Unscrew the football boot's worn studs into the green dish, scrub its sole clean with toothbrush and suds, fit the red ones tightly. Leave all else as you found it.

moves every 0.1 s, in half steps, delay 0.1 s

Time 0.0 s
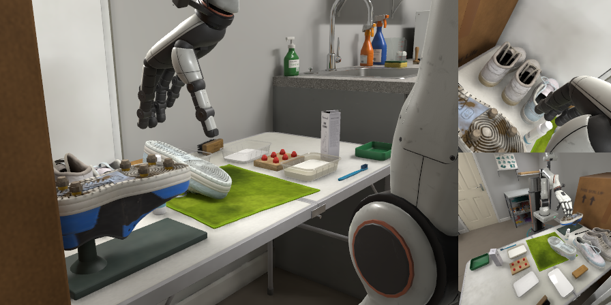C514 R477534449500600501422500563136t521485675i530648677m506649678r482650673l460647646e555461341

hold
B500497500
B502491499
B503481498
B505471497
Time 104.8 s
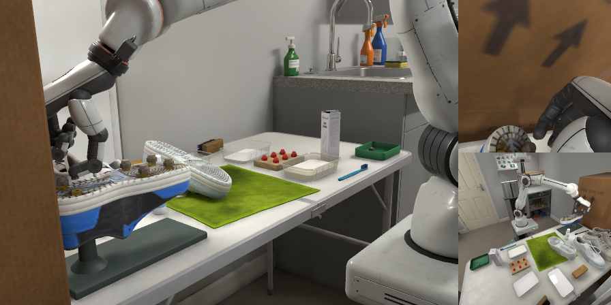C514 R433550420497600499401497490008t524545655i525588656m509561605r486558592l469555584e569467439

R503502499503546502500r500499501l501500501
R504504500504548500500
R503502499503550499500
R502502501502548501500
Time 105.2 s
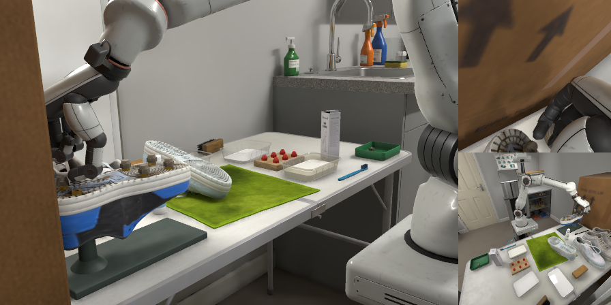C514 R434551420497600500404497529008t524545655i525588656m509561605r486557594l470555585e569468434

R502500501503530502500
hold
hold
hold
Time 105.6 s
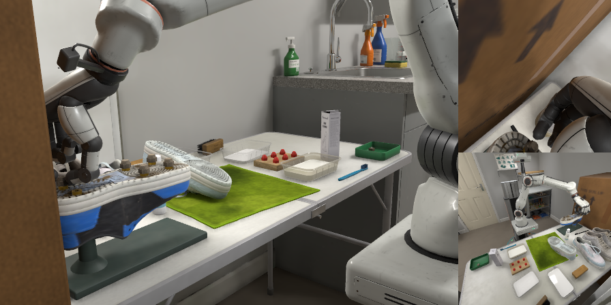C514 R434551420496600502409496541008t524545655i525588656m509561605r486557594l470555585e567468433

Rt500505500i500495500
hold
Ri500495500
Rt501498500i501495500
Ri501495500
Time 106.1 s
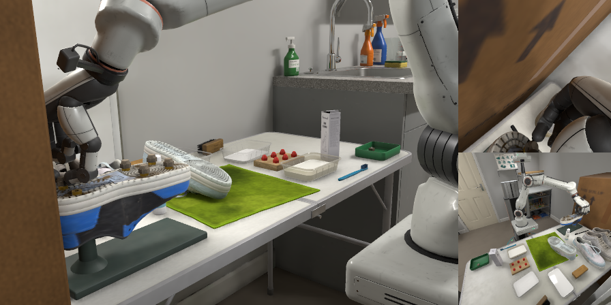C514 R434551420497600502409496541002t524549655i525584657m509561605r486557594l470555585e567468433

Rt500499500i500499500
Rt500504498i500497498m500500499r500500499l500500499
Rm500501497r500500496l500501497
Rt501505498i501496498m500500496l501500496
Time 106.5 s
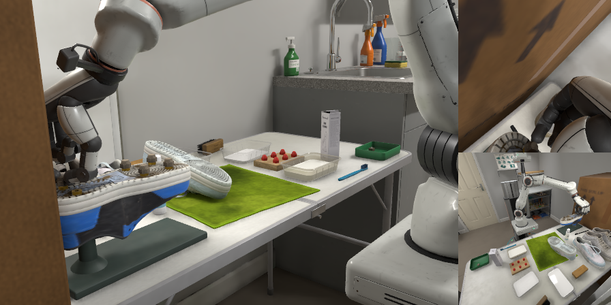C514 R434551420497600502409496541001t524548654i526581657m509561604r486557593l470555584e567469433

Rm500500496r500500496l501501497
R502498501500488500500t500504499m500500497r500501497l500501497
R500498500498466499500m500500497
R500498500498452499500
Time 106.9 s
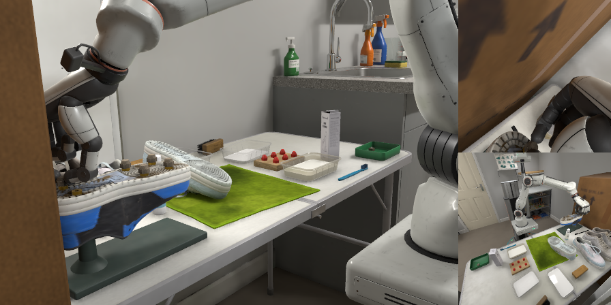C514 R434551420497600502405497530001t524549654i526581657m509562599r486558588l469557579e568468434

R500500500499448502500
R500500500499452502500
R502498501497456501500
R500498500497458501500
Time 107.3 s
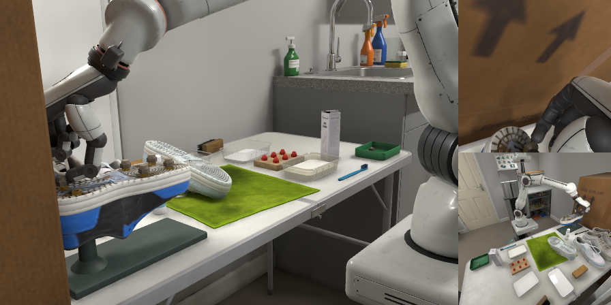C514 R433551420497600501400497498001t524549655i526581657m509562598r486558587l469557579e569467437

R500498500497458501500
R503500499498456499500
R503500499500454500500
R501500498497452501500
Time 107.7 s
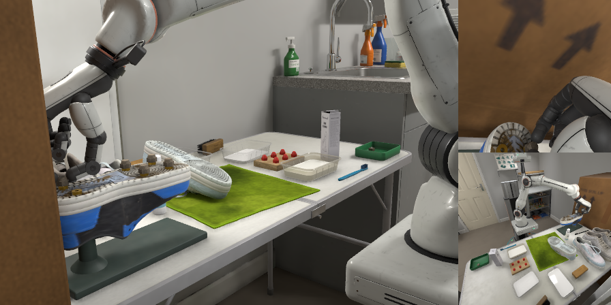C514 R433551420497600500406497466001t524549655i526581657m509562598r486558587l469557579e567468440

R501498498497448501500
R501498498498440499500
R501500498498432499500
R501500498498428499500t502505498r500500499l501500499
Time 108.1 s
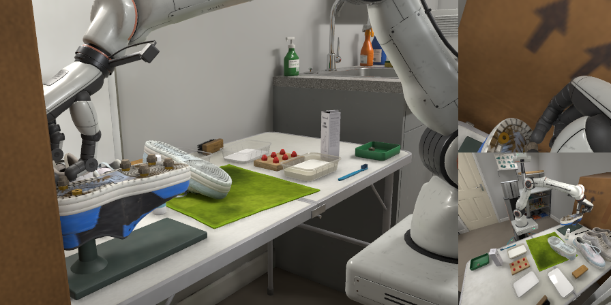C514 R433551419497600499428497430001t524549655i526581656m509562598r486558587l469557579e559472443

R501500498498426499500t502506497i500496498m500501498r500501498
R503500499499428497500t502507497i501495498r500501497l500501498
R503500499499434497500t501508497m500501497l500501498
R503500499499452497500i501494498m500500497r499501497l500501498
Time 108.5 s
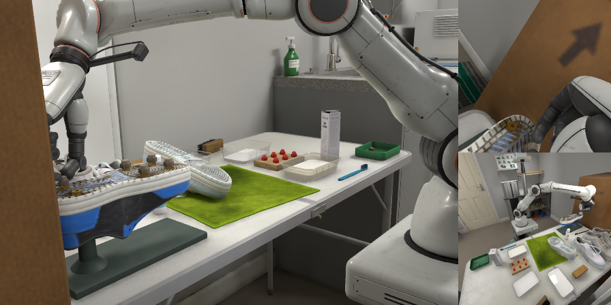C514 R433551419498600498480497402002t525549655i526581656m509563595r486559585l469558577e539489446

R503500499499476497500t501509496i501493497l501500498
Rm500500498r500501497l500501498
Rt501510495i501492496m500501497l500501498
Rt501509496i501493497r500501498l500501498
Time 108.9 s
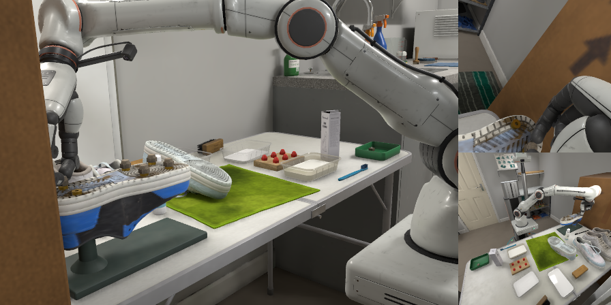C514 R433551419499600497491497400002t524549655i526580657m510563592r486560582l469559574e534494447

Rt501505498i501496499m500500499l500500499
Rt500501500i500499500m500499502r500500501l500499501
R503496502501512498500t500499500i500501500
R503492502501536498500t500498500i500502500
R503490502502558501500t500497500i500503500
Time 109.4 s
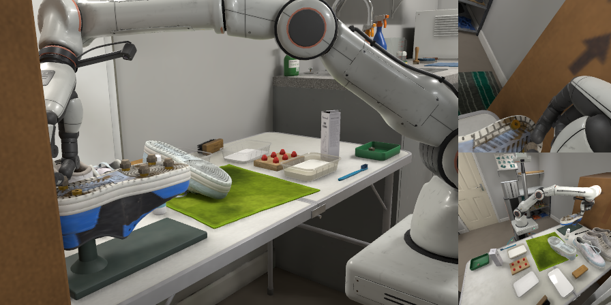C514 R433551419500600497484497401002t524548655i526581657m510563593r486560582l468558574e537490446

R505488503501572503500t500497500i499504500m500500501r500499501l501500501
R505492503501576503500i499506500m500499506r500499503l501498505
R504496505501574503500m499500508l501498505
R503496502502570504500m499500508r500496505l500500504
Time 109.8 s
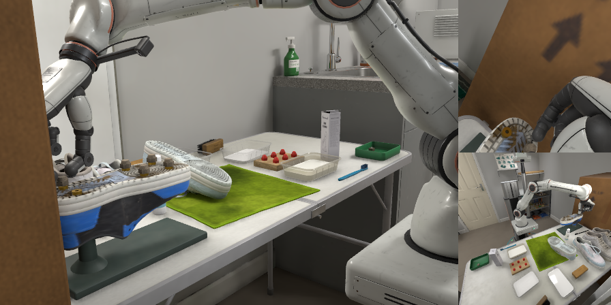C514 R433550419500600497436498423008t524545655i525587657m510562597r486559584l469557578e555475444

R503494502502564504500m500500503r500497505l500501504
R504494500502558504500m500500503r500498505l501500502
R506496501502552504500m500500503l501500502
R504496500502548504500m500500503r500500502l501499502
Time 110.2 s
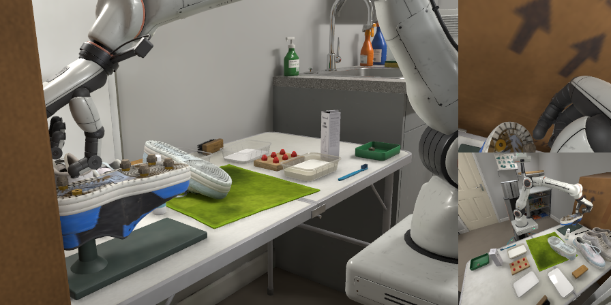C514 R433550420498600498411498455009t524545655i525589657m509562602r486556590l469557582e563470441

R503496502503546502500m500500502r500501502
R503498499503544502500t500501499
R503498499503542502500r500501502l500499501
R504498500504544500500
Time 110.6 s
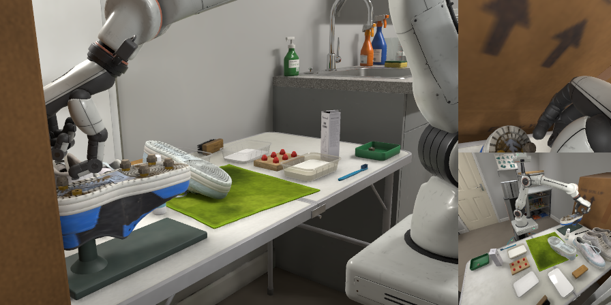C514 R433550420497600499401497489009t524545655i525589657m509561605r486556593l470556584e569467438

R504502500504548500500
R503502499503550502500
R502504501502552501500
R502500501502546501500
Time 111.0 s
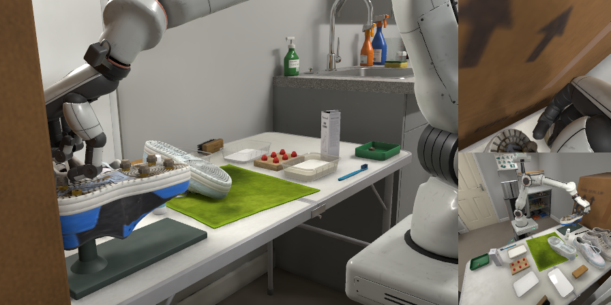C514 R434551420497600500403497524008t524545654i525589657m509561605r486557594l470555584e569467435

R502498501503526502500
hold
R502498501503502499500
hold
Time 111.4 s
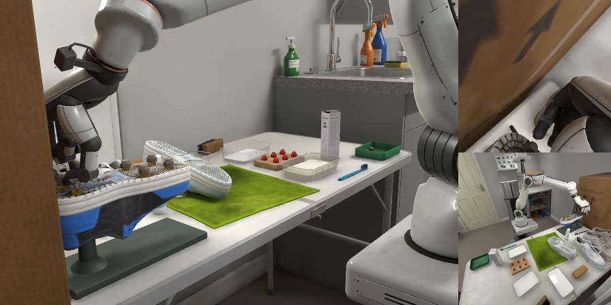C514 R434551420496600502410496544008t524545654i525589657m509561605r486557594l470555584e567469433

hold
Rt500504500i500495500
hold
Rt500504500i501495500
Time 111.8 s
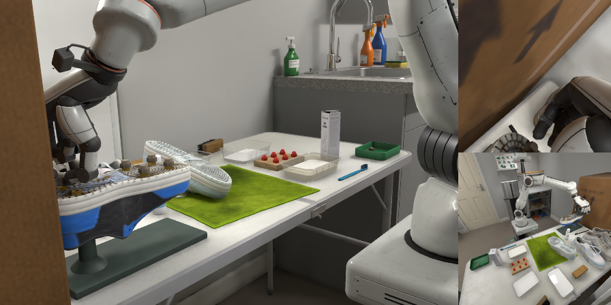C514 R434551420496600502411496544007t524546654i525588657m509561605r486557594l470555584e567469432

Rt500498500i501494500
hold
Ri500494500
Rt500503499i500497498r499500499
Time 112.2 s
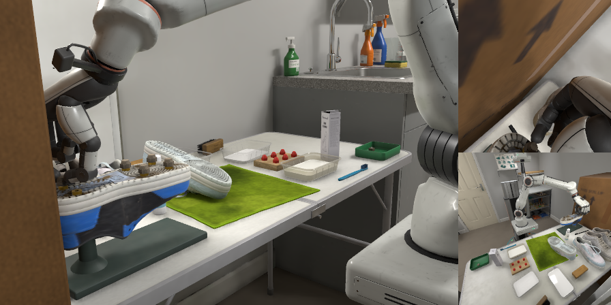C514 R434551420496600502411496544003t524546655i526581658m509561605r486557594l470555584e567469432

Rt501505498i501497497m500500497r499501497l501501497
Rt501506498i501496497m500500496r500500496
Rm500500496r500500496l501501496
R503500499500490500500t501506499i501495498m500500496r500501496l500501497
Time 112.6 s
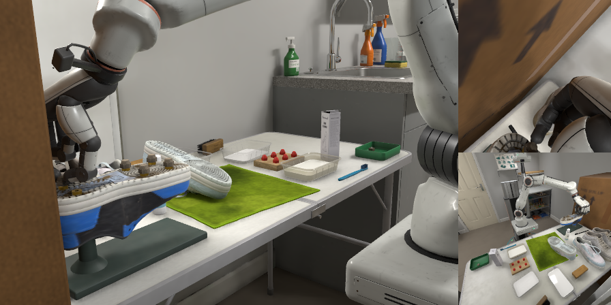C514 R434551420496600502411496544002t524548654i526580657m509562601r486557590l470556581e567469432

R501500498498468499500i501494498m500500496l500501497
R501500498498452499500t501507498i501493497m500500496r500501497l500501497
R503502499500448500500m500500496r500501497l500501497
R503502499500450500500t502508497i501492496m500501496r500501497
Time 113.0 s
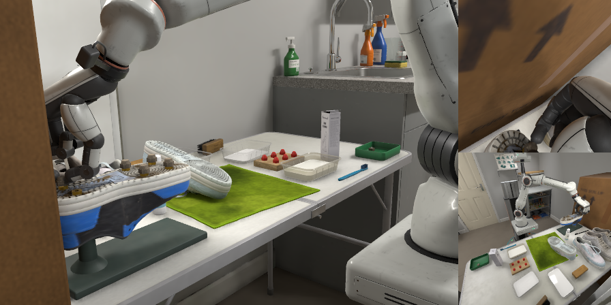C514 R433551420497600502401497515001t523548655i526581657m509562596r486558586l469558577e569467436

R503502499497454501500m500501497r500501497l501500498
R502502501497456501500t502509496i502491495m500501497r500501497l501500498
R503502499497458501500
R503502499497458501500i502490496m500501497r499501497l500501498
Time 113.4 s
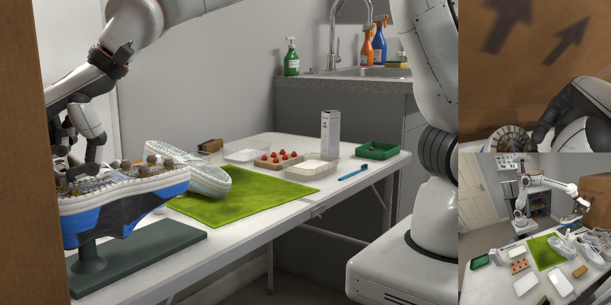C514 R433551420497600501401497486002t523549655i526581657m509563592r486559582l470558575e569467438

R503502499498456499500
R503502499498452499500
R503502499498448499500t503510496m500500499r500502499l500500499
R503502499497442501500
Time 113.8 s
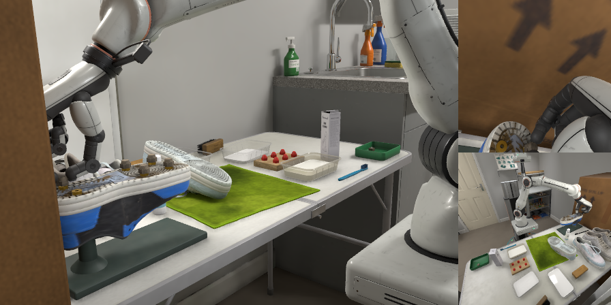C514 R433551420497600500412497453002t523549655i526580657m509564590r485560580l469559573e564469441

R501502498498436499500
R501502498498430499500
R504502498498426499500
R503502499497426498500
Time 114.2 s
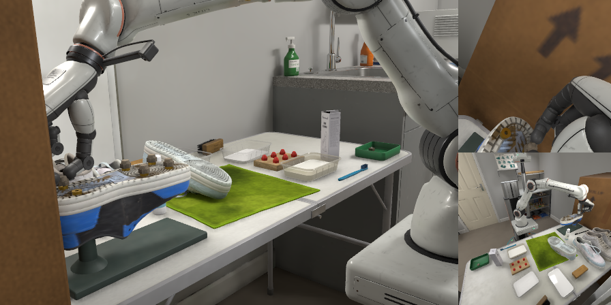C514 R433551419497600499444497417002t523548655i526580657m509564589r486561580l469559572e553476444

R503502499498432496500
R503502499499446497500
R503502499499470497500
hold
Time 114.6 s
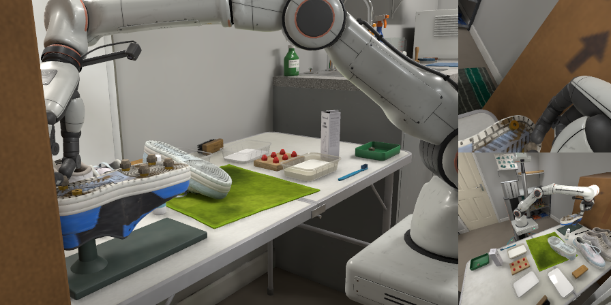C514 R433551419498600497486497401002t523548655i526580657m509564589r486561580l469559572e537491446

hold
R503500502t503509495i501492496
R503498502501504498500t501504498i500496498
R503494502501524498500t500499500i501500500
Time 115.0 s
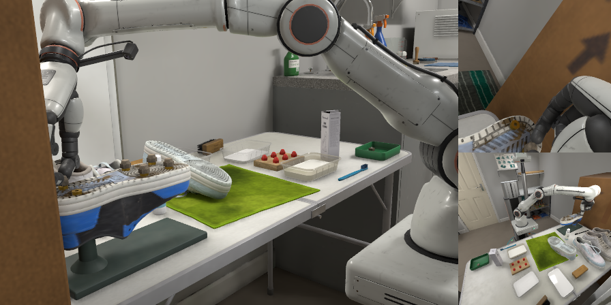C514 R433551419499600497487497401002t523548655i526580657m509564589r486561580l469559572e535493446

R503490502500548500500i500501500
R505490503499568502500t500498500i500502500
R505492503501576503500t500497500i499503500
R505494503501576503500t501495500i499508500m500499505r500499502l500499502
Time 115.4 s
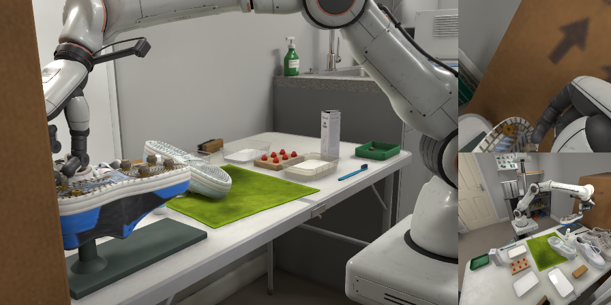C514 R433550419499600497444498417005t523546655i526582657m509564589r486561580l469559572e550478445

R503494502502570504500t501498500m500498510r500497508l501497508
R504496500502564504500t501500500m500498511r500498505l501499506
R504496500502558504500i500500499m499500509r500496506l501499503
R504496500502552504500m499500506r500497505l501500502
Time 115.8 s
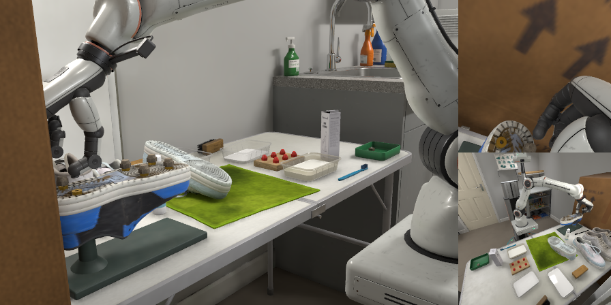C514 R433550420498600498414498449009t524544655i525589657m509561600r486559586l469557579e561471442

R504494500503548502500
R504496500502544501500r500500503l500500502
R503496499501542503500m500501501r500501502l500500502
R503498499503542502500r500501502l500500502
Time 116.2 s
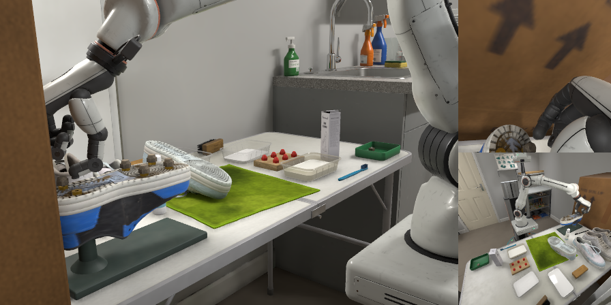C514 R433550420497600499401497486009t524545655i525588656m509561605r486556592l469556581e569467439

R504500498503542499500r500501502l501500502
R504502498502544501500
R504504500502548501500l501499501
R504504500504550500500l500499501
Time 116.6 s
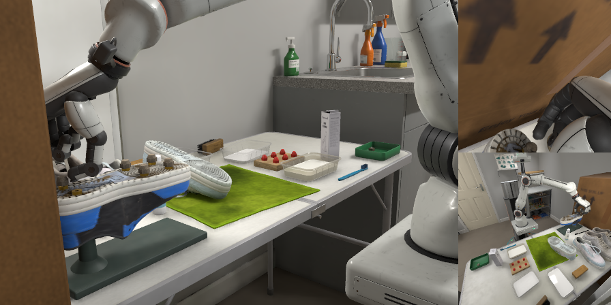C514 R434551420497600500401497515009t524545655i525588656m509562605r486557594l470556583e570467436

R503502499504548500500l500499501
R500500500502530501500
hold
hold
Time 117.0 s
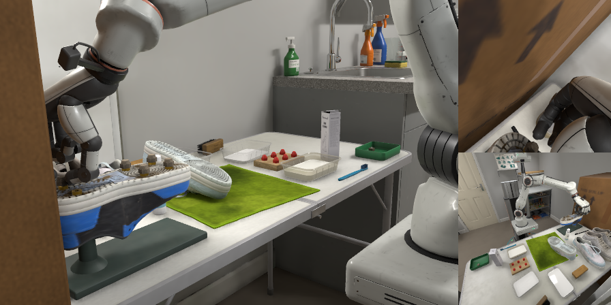C514 R434551420496600501409496541009t524545655i525588656m509562605r486557594l470555584e568468433

R503498499
hold
hold
Rt500505499i500495500
hold
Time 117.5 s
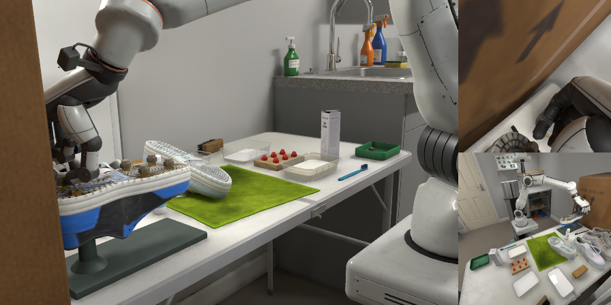C514 R434551420496600502409496541009t524545655i525588656m509562605r486557594l470555584e567468433

Rt500504500i500495500
Rt500498500i501495500
Ri501495500
Rt500500499i500499499
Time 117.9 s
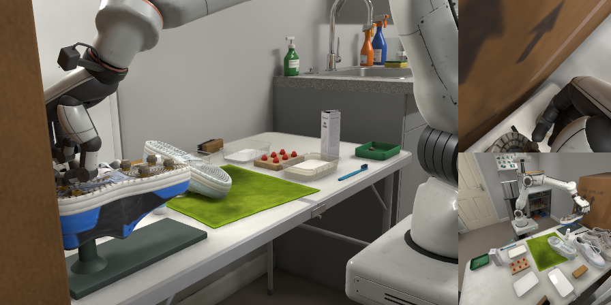C514 R434551420496600502409496541003t524548655i525583657m509562605r486557594l470555584e568468433

Rt500504499i500497498m500500498r500500498l501501498
Ri500497498m500500496r500500496l501501497
Rt501504499i501496498m500500495r500500496l501501496
Rm500500496r500501496
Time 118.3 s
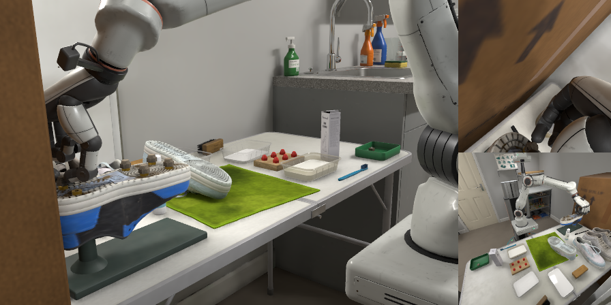C514 R434551420496600502409496541003t524548654i526582657m509562603r486557592l470556582e567468433

R502500501500488500500m500500497l500500498
R502500501500468500500
R502500501500454500500t500504499r499501499l500500499
R500500500500450500500
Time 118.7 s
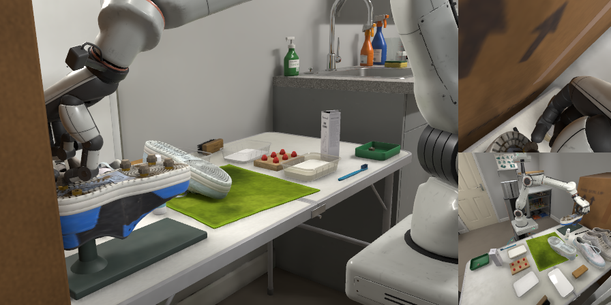C514 R434551420497600502404496526002t525548654i526582656m509562598r486558588l470556579e569468435

R500500500500452500500
R502500501497454501500
R502500501497458501500
R500500500497458501500
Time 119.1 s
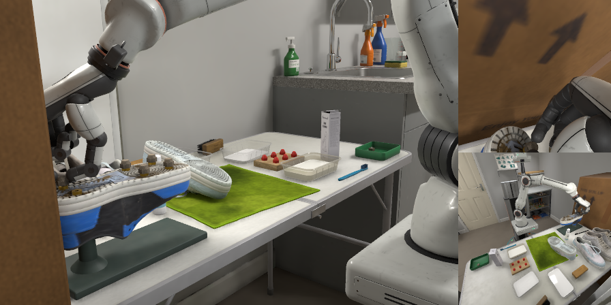C514 R433551420497600501400497495002t524548654i526582656m509562598r486558587l469557579e569467437

R500500500498458499500
R502500501498456499500
R501500498497452501500
R501500498497448501500
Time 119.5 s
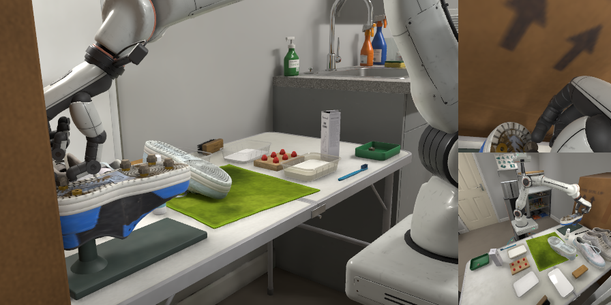C514 R433551420497600500407497463002t524548655i526582656m509562598r486558587l469557579e566469440

R501500498498442499500
R501500498498436499500
R501500498497430498500
R501500498497424498500
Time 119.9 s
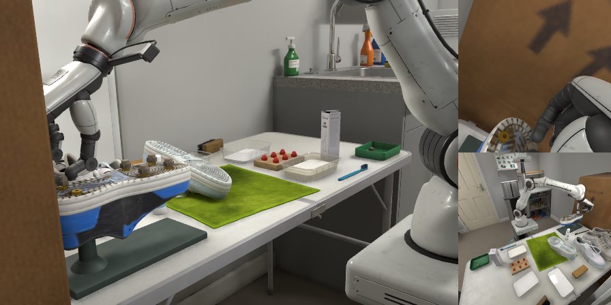C514 R433551419497600499431497427002t524548655i526582656m509562598r486558587l469557579e556474443

R501500498497426498500
R503500499499434497500
R503500499499454497500
hold
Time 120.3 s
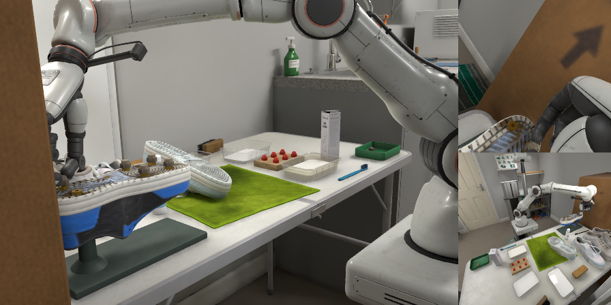C514 R433551419498600498479497402002t524548655i526582656m509562598r486558587l469557579e539488446

R503500499499496497500
Rt501505498i500497499r500500499
hold
Rt500502499i500498500
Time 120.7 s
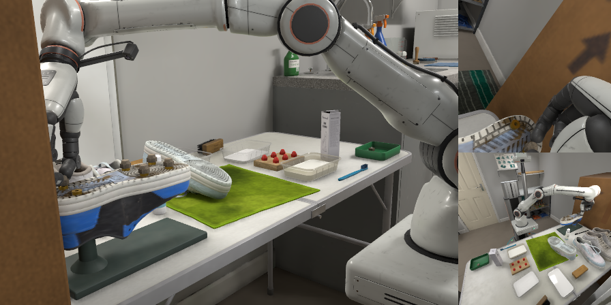C514 R433551419499600497488497401002t524548655i526582656m509562598r486558587l469557579e535493447

Rt500499500i501500500r500500501
R503496502500514500500i500501500
R503492502500536500500t500498500i500502500
R503488502500558500500t500497500i499503500
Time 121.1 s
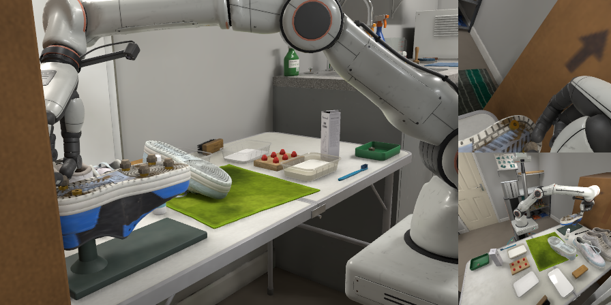C514 R433551419499600497480497402003t524547655i526582656m509562598r486558588l469557579e536492446

R503488502502572501500i499505500m500500503r500500502l500500502
R505492503501576503500t500499500r500500503
R505494503501572503500m500500503r500500503l500500502
R505496503501568503500m500500503r500500503l501500502
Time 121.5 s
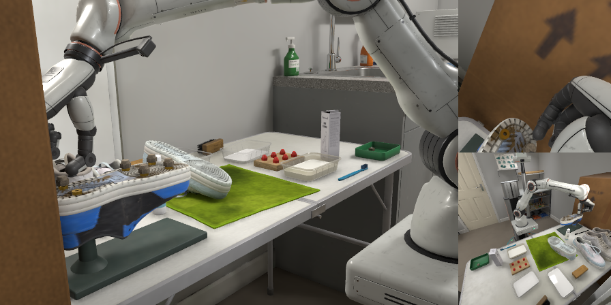C514 R433550419499600498434498425008t524545655i525587656m509562601r486558590l469556581e552477444

R504496500502562504500m500500503r500500503l501500502
R504494500502554504500m500500503l501500502
R504494500502550504500r500499502l500499502
R504496500503548502500
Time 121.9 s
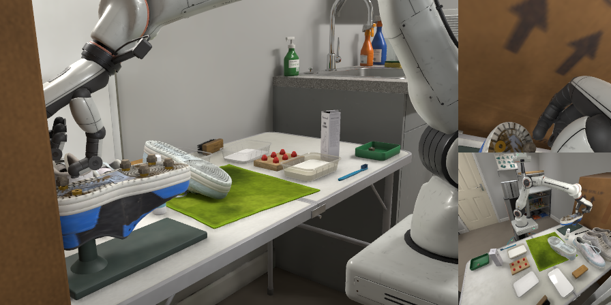C514 R433550420497600498406497465009t524545655i525588656m509562605r486557593l470556584e566469440

R503496499503544502500m500500501
R503496499502542501500
R504498500502542501500
R504500500502542501500l501500500
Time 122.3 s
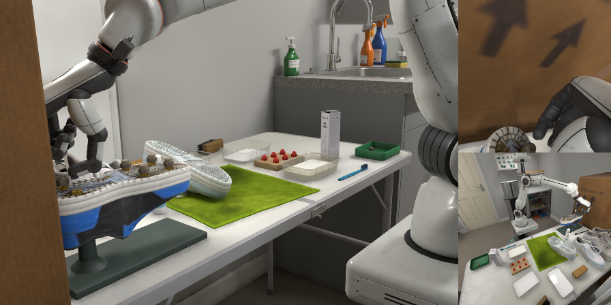C514 R433550420497600499400497493008t524545655i525588656m509561605r486557594l469555584e569467438

R504502498503544502500
R503504499503548502500
R503504499502550501500
R502502501503540499500
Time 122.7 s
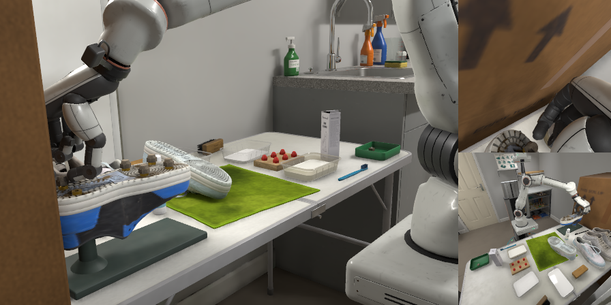C514 R434551420496600500405496531008t524545655i525588656m509562605r486557594l470555584e569468434

R502498501
R502496501502504501500
hold
hold
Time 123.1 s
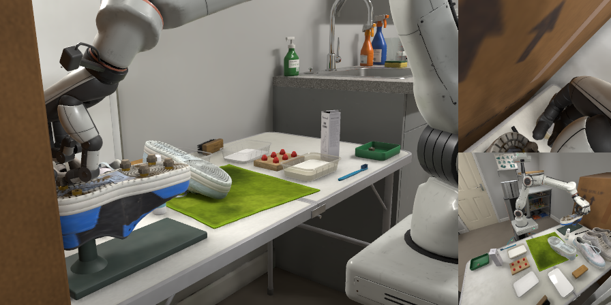C514 R434551420496600502408496539008t524545655i525588656m509562605r486557594l470555584e568468433

Rt500505500i500495500
hold
Rt500504500i500495500
Rt500498500i500495500
Ri500495500
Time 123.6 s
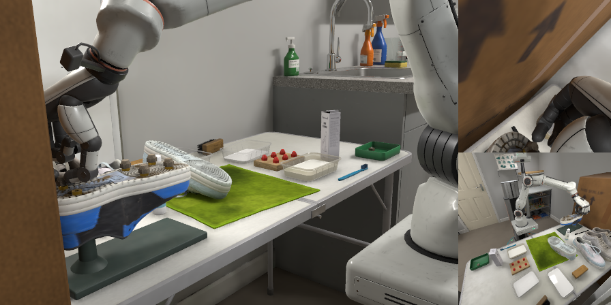C514 R434551420496600502408496539003t524548655i525583657m509561605r486557594l470555584e568468433

Rt500502499i500498499r500500499
Rt501504498i501497497m500500497r500501497l500501498
Rm500500496r500500496l500501497
R503498499500488500500t501505499i501496499m500500495r500500496l501500496
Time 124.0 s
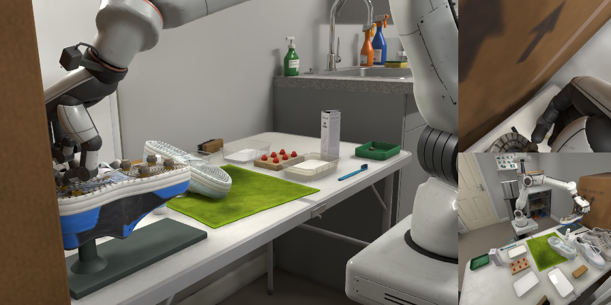C514 R434551420496600502408496539003t524548654i526581656m509562603r486557592l470556583e568468433

R503500499500468500500m500500496r500500496l501500497
R503500499500456500500m500500497r500501497l500501498
R502500501498452499500i501495498m500500498r500501498l500501498
R500500500498454499500t500504498i501494497m500501498r500501498
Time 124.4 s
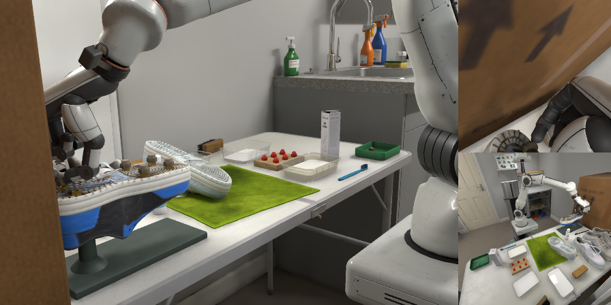C514 R434551420496600502402496519001t525549655i526582657m509562599r486557588l470557579e569467435

R500500500499456502500m500501497r499501497l500500498
R500500500499458502500t500505498i501493497
R502500501497460501500t500506498m500500497r500501497l500501498
R502500501498458499500i501492496m500500497l501501498
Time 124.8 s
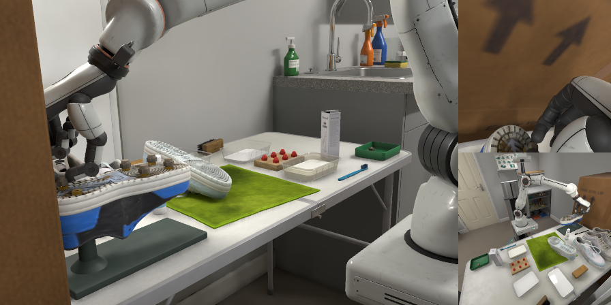C514 R433551420496600501402497482001t525549654i526582657m509563595r486558585l469557577e568468439

R500500500498456499500t499507497i501491496r500501497l501501498
R501500498497452501500t500508497m500501498r499501498
R501500498497448501500i502490495m500501498r499501498l500501498
R501500498498442499500t500509496m500501497r500502498
